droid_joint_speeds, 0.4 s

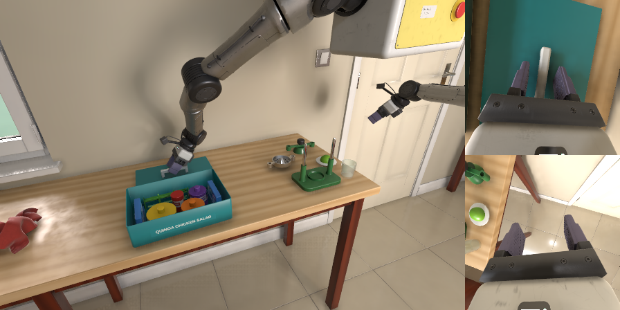R joints -43 14 17 124 43 -49 147, 237 -342 161, 61 21 -77, 32 -95 0, 70. L joints 43 45 -93 53 34 -59 -50, 461 568 48, 6 65 -76, 100 -9 0, 44. Torso joints 580. Base. Camera -473 706 568, 81 -36 -46, -43 -90 -5

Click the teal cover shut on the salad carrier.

[0.00, 0.00, 0.00, 0.00, 0.00, 0.00, 0.00, 0.25, -0.03, -0.09, 0.01, -0.17, 0.01, 0.08, -0.03, 0.53, 0.000, 0.000, 0.000, 0.000]
